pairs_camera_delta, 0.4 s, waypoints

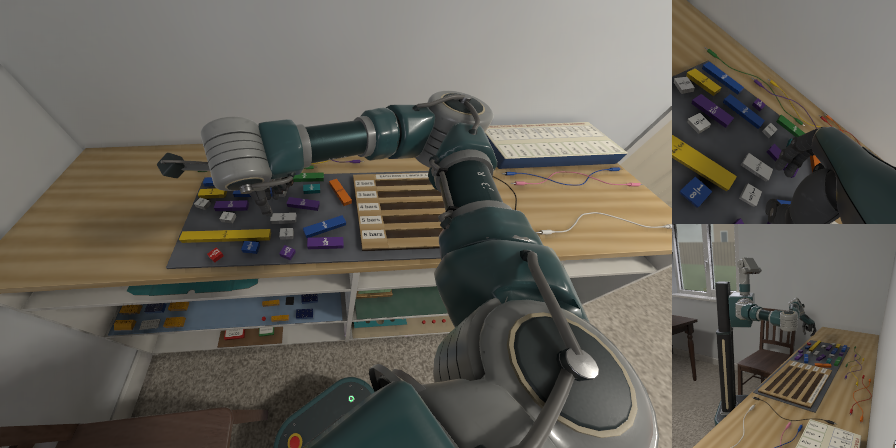R -139 -45 520, 0 62 79, -4 -79 62, 33, tips 15 23 124, 24 71 125, 6 71 125, -10 41 66, -21 39 60. Base. Head -32 52. Camera 534, 0 -61 -79

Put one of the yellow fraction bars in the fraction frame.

position x=-137 y=+51 z=+81 rotation rx=+2.4 ry=+0.0 rz=+0.1 thumb thumb_x=+0 thumb_y=-1 thumb_z=+0 index index_x=+0 index_y=+0 index_z=+0 middle middle_x=+0 middle_y=+0 middle_z=+0 ring ring_x=+0 ring_y=+0 ring_z=+0 little little_x=+0 little_y=+0 little_z=+0 | base forward=+0 left=+0 turn_left=+0.0
